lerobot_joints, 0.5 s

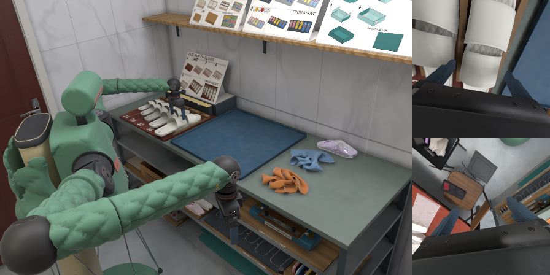R joints 22 114 -16 125 113 -83 26, 491 -552 275, 0 0 -100, 0 100 0, 110. L joints 87 100 -89 115 -91 87 44, 514 687 94, 1 1 -100, 47 -88 0, 110. Torso joints 591. Base. Camera 296 -1325 1043, 17 86 -49, 97 -23 -8
{"right_j1.pos": 21.7, "right_j2.pos": 114.3, "right_j3.pos": -16.2, "right_j4.pos": 125.3, "right_j5.pos": 112.7, "right_j6.pos": -82.8, "right_j7.pos": 25.9, "right_grip.pos": 100, "left_j1.pos": 87.0, "left_j2.pos": 99.5, "left_j3.pos": -89.2, "left_j4.pos": 115.0, "left_j5.pos": -91.1, "left_j6.pos": 87.2, "left_j7.pos": 43.9, "left_grip.pos": 100, "t1.pos": 591.5, "forward.pos": 0.0, "left.pos": 0.0, "turn_left.pos": 0.0}

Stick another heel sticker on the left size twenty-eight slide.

{"right_j1.pos": 21.7, "right_j2.pos": 114.3, "right_j3.pos": -16.1, "right_j4.pos": 125.3, "right_j5.pos": 112.7, "right_j6.pos": -82.8, "right_j7.pos": 25.9, "right_grip.pos": 100, "left_j1.pos": 90.9, "left_j2.pos": 101.0, "left_j3.pos": -87.1, "left_j4.pos": 115.9, "left_j5.pos": -102.2, "left_j6.pos": 80.0, "left_j7.pos": 13.7, "left_grip.pos": 64, "t1.pos": 591.1, "forward.pos": 0.0, "left.pos": 0.0, "turn_left.pos": 0.0}
